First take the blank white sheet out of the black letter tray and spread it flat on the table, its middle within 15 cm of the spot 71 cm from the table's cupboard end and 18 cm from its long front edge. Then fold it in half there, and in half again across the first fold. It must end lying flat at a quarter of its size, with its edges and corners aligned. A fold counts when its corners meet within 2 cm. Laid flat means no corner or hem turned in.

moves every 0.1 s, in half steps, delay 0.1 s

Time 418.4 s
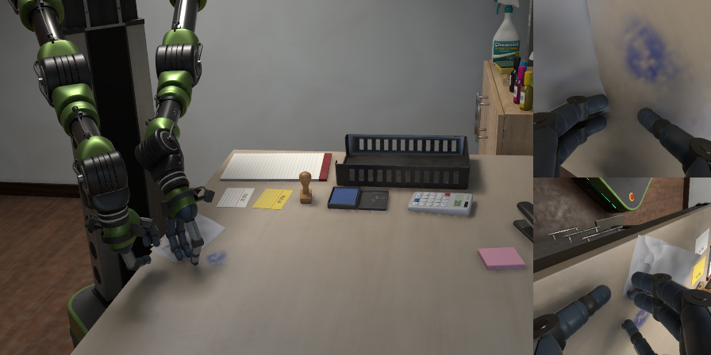C521 R428667582527573563523432569021t500480645i512518646m488518647e384584633 L449674588506599490558488419029t500524645i512478646m488478646e439591689

L503496508i500495502m500496502
L503488512498498498500
L504476517498496498500
L510468519500492500500m500499500
L515466524500490502500i500502499m500502499
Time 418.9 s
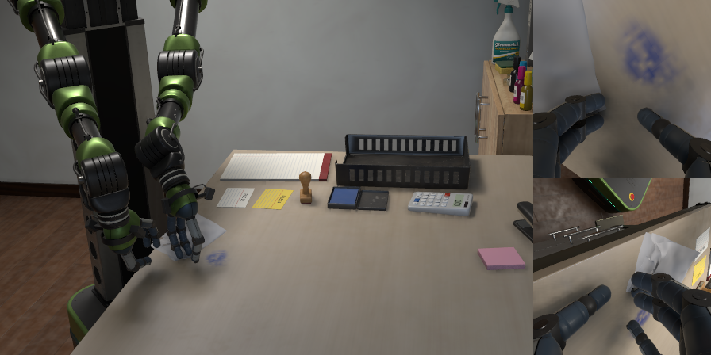C521 R429667581527573563523432569021t500480645i512518646m488518647e384584633 L449672589507599491558488420033t500524645i512474648m488474648e439596692

L519472524502488502500
L516480522502488502500i500503499m500502499
L510486515i500502499
hold
hold
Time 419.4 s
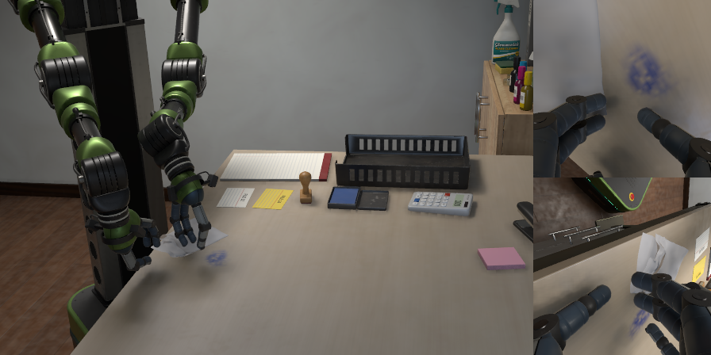C521 R429667582527573563523432569021t500480645i512518646m488518647e384584633 L452667593506599492564490424030t500524645i512476647m488476647e440602697

hold
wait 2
L509502511500496500500
L516506520502492500500
L523510529504490502500
L524512533504488502500
